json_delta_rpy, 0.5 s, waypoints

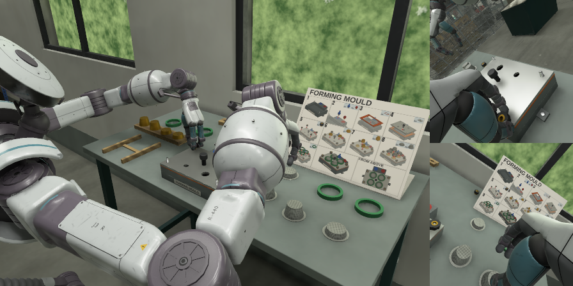R 699 -427 1035, 0 0 -100, 100 9 0, 41, tips 21 27 153, 34 89 155, 9 89 155. L 694 -2 945, 0 -2 -100, 23 97 -2, 15, tips 31 -40 153, 34 -78 155, 8 -72 153. Base. Camera 37 -964 1511, 56 70 -44, 78 -63 -3

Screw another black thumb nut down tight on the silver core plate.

{"right": {"position": {"x": -0.8, "y": 0.0, "z": 0.5}, "thumb": {"thumb_x": 0.1, "thumb_y": -0.3, "thumb_z": 0.0}, "index": {"index_x": 0.0, "index_y": -0.3, "index_z": 0.0}, "middle": {"middle_x": 0.0, "middle_y": 0.1, "middle_z": 0.0}}, "left": {"position": {"x": -0.1, "y": -0.2, "z": 0.0}, "rotation": {"roll": 0.0, "pitch": 0.1, "yaw": -2.4}, "grip": 0.00, "thumb": {"thumb_x": -13.2, "thumb_y": -30.9, "thumb_z": -12.0}, "index": {"index_x": -2.1, "index_y": 19.1, "index_z": -6.0}, "middle": {"middle_x": 0.9, "middle_y": 10.2, "middle_z": -5.0}}, "base": {"forward": 0.1, "left": 0.1, "turn_left": 0.0}}
